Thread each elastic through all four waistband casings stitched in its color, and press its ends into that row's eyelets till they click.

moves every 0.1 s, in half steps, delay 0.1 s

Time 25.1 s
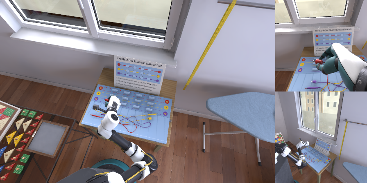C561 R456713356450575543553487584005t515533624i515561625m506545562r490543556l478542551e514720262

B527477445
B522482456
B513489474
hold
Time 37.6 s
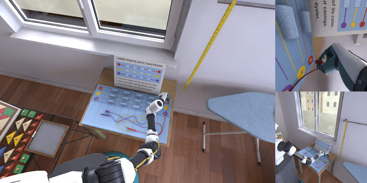C561 R562770383570571510490497599004t514533624i515561625m506545562r490543556l478542551e519720278

R497506498
R498504499
R498502499
R498502499503500499500
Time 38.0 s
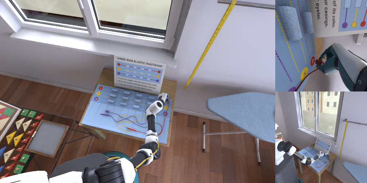C561 R562772383570571510490496599004t514533624i515561625m506545562r490543556l478542551e518720278

R498502496
R499504495
R499504495502500501500
R499504497t502515496i503485495
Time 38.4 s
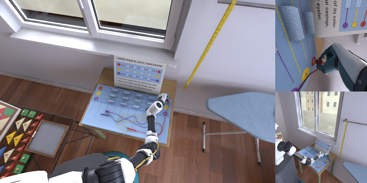C561 R562773383570571511490495599004t514534624i515561625m506545562r490543556l478542551e517720278

Rt502518495i503482494
Rt503520493i503479492
Rt504523491i504477490
Rt505526489i505473488
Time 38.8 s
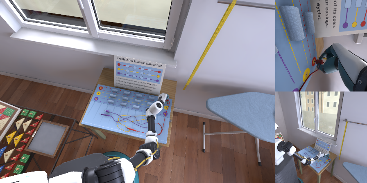C561 R562773383570571512490494599003t513535624i516561625m506545562r490543556l478542551e517720278

R499504495502500501500t505527488i505472487
R500510493503500499500i503471487
R501512491t506526489i504472487
R502512492
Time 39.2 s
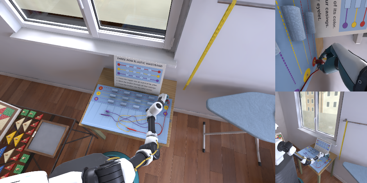C561 R562774383570570513489492599003t513535624i515561625m506545562r490543556l478542551e517721277

R501506494499502502500
R499502497
hold
hold
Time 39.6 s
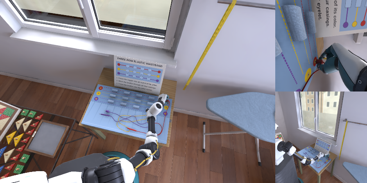C561 R562774383570571513490492599003t513535624i515561625m506545562r490543556l478542551e517721278

hold
R499500497t503514495i502485495
R499498497t499500500i500499500
Rt500498500i500502500
R499496497499500502500t500496500i500504500
R501492498498504511500t501493500i500506500m500500502r500499502l500499501
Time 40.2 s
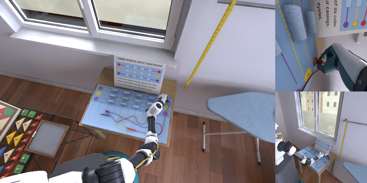C561 R562774383569571512490492599007t513533624i515564626m506545562r490543556l478542551e517721278

R503486502499510522500t502494500i500505500m500499507r500496504l501498505
R505476503497512529500i500501500m500499505r500499504l500499503
R503468502496512530500t501506500i500494500m500499509r500499508l501498507
R503468502496512530500t501506500
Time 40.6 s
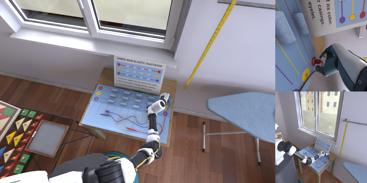C561 R563771383555583506499493600012t515528624i515567626m507543569r490541561l478540556e521717279

R503470502496510530500i500493500r500499505
R504480500496510530500t500504500i501493500
R504490500496512530500i501494500
R503494499496512530500t500504500
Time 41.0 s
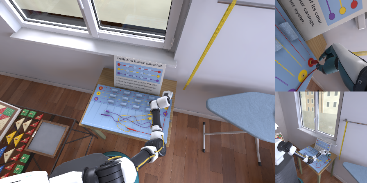C561 R563768384535594500509497600001t515534624i516558626m507543574r490540566l479539560e525712282

R503492499497510526500t500501500i500497499
R501498498497506517500t500505498i501492497m500500499r500500499l500500499
R499502497t500502500i499500500m500500501r500501500l500501500
R498506496t500504499i500497499m500501500r500500499
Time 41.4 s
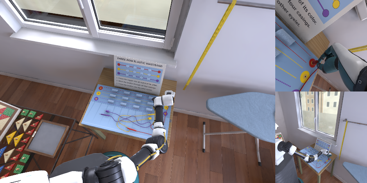C561 R564769384522597497514500599000t515538623i517552624m507543573r490540566l479539559e527709285

R498508496t501509497i501492497m500500498r500500498l500501498
R499510497t501505498i501494498m500500497r500500497
R499516495m500500497r500500497l501500497
R500520493m500500497r500500497l501500498
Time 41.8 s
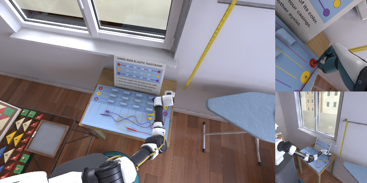C561 R564770384522597497513499599000t515538623i516553625m507543571r490540563l479540557e525709286

R500524493m500500497l500500498
R498526492t501505499m500500497r500501498
R497522494
R498520492
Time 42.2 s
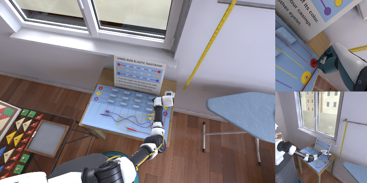C561 R564771384523597498513499599000t515538623i516553625m507544568r490541560l478540555e525710286

hold
R498520492497502501500m500500501
hold
hold
R499508495
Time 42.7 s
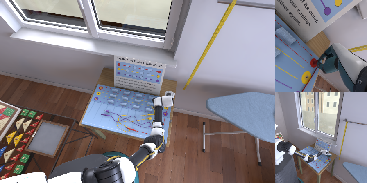C561 R564771384523597498514499599000t515538623i516553625m507544568r490541560l478540555e525710287

R499498497t501500500i500500499m500500501r500500502l501500501
R498490499t500492501i499509501m500499503r500500503l501499502
R498482499t500487501i499515501m500499504r500500504l500499504
R497470498t500487501i499514501r500500502
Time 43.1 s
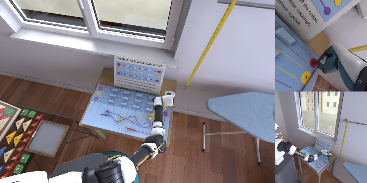C561 R564770384522597496514500599002t515534624i516558625m507543570r490541562l479539557e526709286

R496460495m500500502r500500502l500500502
R496456495t500497500m500501502
R498462496r500500502
R499476497r500499501
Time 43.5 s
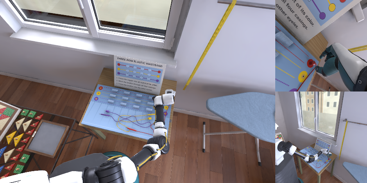C561 R563763384522597497514500599017t515524624i515569626m507543574r490541565l479539559e530707284

hold
hold
hold
Rt500496501i499505501
Rt500485502i499517502
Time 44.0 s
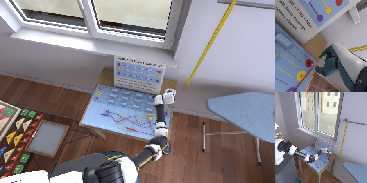C561 R563761384522597497514500599018t515524624i515569626m507544574r490540566l479539559e530707283

Rt500473501i500527500
Rt500470498i501526498
Rt500479496i501519496
hold
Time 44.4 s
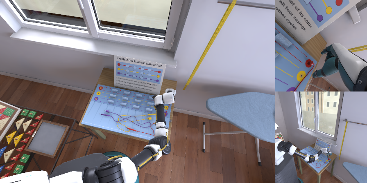C561 R564761384522597497514500599062t515495625i515599626m507544574r490540566l479539559e530707283

hold
hold
hold
R489498491t500515502i500484501
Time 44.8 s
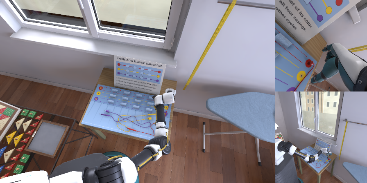C561 R563761384522597497514500599072t515488623i515606624m507544574r490540566l479539559e530707283

R477500484t500517499i500482498
R459504472499504497500t500515496i500485494
R443508463498506496500t500511489i500487483
R427514451498506496500t501511485i501489486
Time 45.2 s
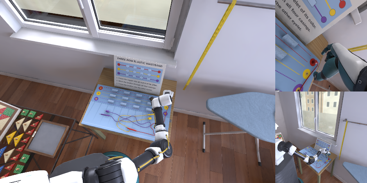C561 R557762380523597496516500599044t515506621i515585620m507544574r490540566l479539559e532708279

R418518441498506496500t501512487i501490491
R415520435497506498500t501513493i501490498
R417518431497506498500i501489500
R420516431499508497500t501510499i500495500
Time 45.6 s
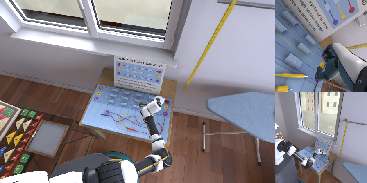C561 R538767365526596493521502598018t516523607i517568608m507544574r490540566l479539559e531715265

R422516427499508497500t501504500i500500499
R425514427500506500500t500497499i500498499m500500499r500500499
R427512423500506500500t500498500i500497500m499500500r499500500
R426510420500508500500t500502500
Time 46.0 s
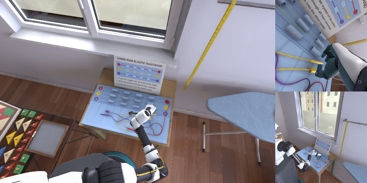C561 R522770349526596492526501596015t517525606i517566607m506544574r490540565l479539559e524723251

R429506420500508500500m500500501r500500501
R430504418500508500500t500500499i500499500
R435504421499506502500t500502499i500497499m500500499r500500499l500500499
R444502429499506502500t500500499i500499500m499500500r500501500l501500500
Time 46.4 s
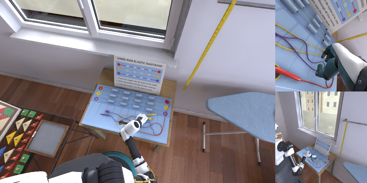C561 R507772331525596492532500595011t517527606i518564608m506544574r490540566l479539559e508730235

R454502439499506502500t500503500i500497499m500500499r500500499l500500499
R467500458500504500500t501501501i500501501m500500501r500500501l500500501
R478500474500502500500
R488500489i500502500
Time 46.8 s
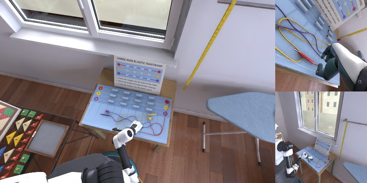C561 R500772321525596491535500594009t518530606i518564608m506543574r490540566l478539560e497732225

R495498497
hold
hold
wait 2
R496500502
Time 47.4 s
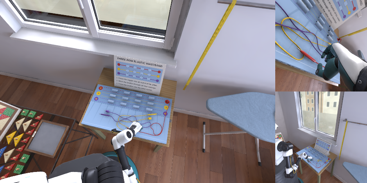C561 R499772321525596491535500594010t518529607i518565607m506543574r490540566l478539560e496732224

R495500504
hold
hold
hold
R498510499
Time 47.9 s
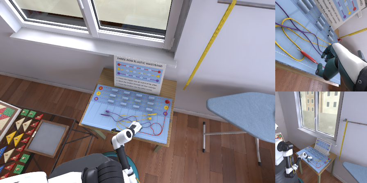C561 R499773321525596491535500594010t518529607i518565607m506543574r490540566l478539560e495733225

R498522499500498500500
R500528500
R499526502t499505500i500495501
R497520501
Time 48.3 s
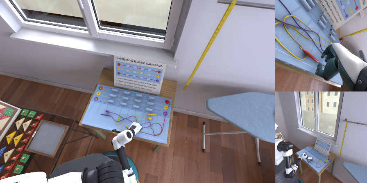C561 R499777321525596491534500594010t518529607i518565607m506543574r490540566l478539560e495732224

R497514501t500504500i501495500
R498508499t500502500i501494500
R498504499i500494500
R498500499t500501500i500495500
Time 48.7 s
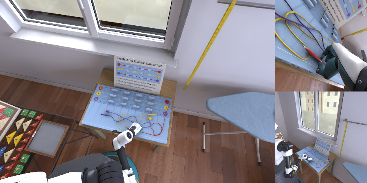C561 R499780321525597491534500594001t517534607i519558608m506543574r490540566l478539560e495732224

Rt500498499i500499500
Rt501501498i501498498m500500499r500500499l501500499
R498502499t501504497i501497497m500500497r500500497l501500497
R497498501t501506498i501496498
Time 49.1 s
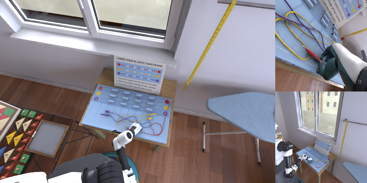C561 R499780321525597491534500594001t517534606i519555607m506543574r490540566l479539560e495732224

R497490501m500500497r500500497l501500497
R499474502i500495499m500500497r500500497l501500497
R499462502t500505498m500500497r500500497
R504468500i501494498m500500497r500500497l500500498
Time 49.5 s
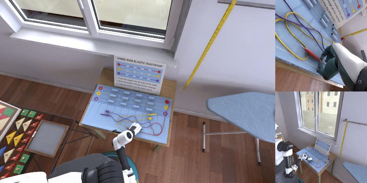C561 R499778321525597491534500594000t518536606i519554607m506543570r490540562l479539556e495732224

R511480502t500504499i501496499m500500497r500500497l500500498
R526484508500502500500m500500497l500500498
R543482518500506500500t500504498i500496498m500500497r500501498l500501498
R562484529500510500500t500505498i500495498r500501498
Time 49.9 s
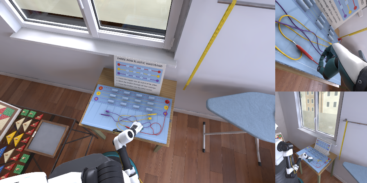C561 R502773322525597491535500594000t518539605i520550606m506543566r490540559l479539553e501731225

R553490528500508500500m500501498l500501499
R524494514500504500500r500501499l500501499
Rt500502500i500499500m500501498r499501499l500501499
Rm500500501r499502500l500501501
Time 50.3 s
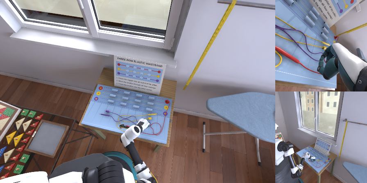C561 R512772326523597490540500592000t518539606i519550607m506544563r490541557l478541551e516726232

Rm500500503r500501502l500500502
Ri500499499m500500504r500500503
Rm500500503l501499502 B500500501
Rm500500502 B500500509
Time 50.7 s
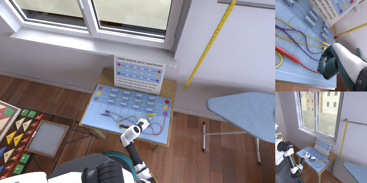C561 R512771326524597490539500592000t517539606i519551608m506544565r490542559l478541553e516726232

Rr500500501 B500500522
Rm500500501l500500501 B500500530
B500500525
hold
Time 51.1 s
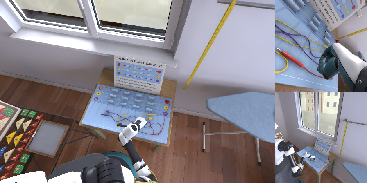C561 R506772331524597492533500594000t517539606i519551608m506544567r490541560l479540554e515726238

hold
hold
hold
hold
